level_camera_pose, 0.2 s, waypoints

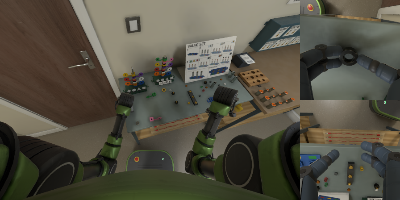R 389 637 286, 0 100 0, -92 0 -38, 38, tips 0 -28 145, 12 27 147, -12 27 147. L -147 759 375, 0 100 0, -26 0 97, 22, tips 0 19 128, 12 -20 130, -12 -20 130. Base. Head 0 60. Camera 1551, 0 87 50, 100 0 0
R597659321500600500408500462038t500500500i500500500m500500500 L463690344500600500474500597022t500500500i500500500m500500500 B500500500 E500500

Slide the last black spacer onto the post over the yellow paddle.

L463676346500600500474500597008t500494497i500507497m500507497
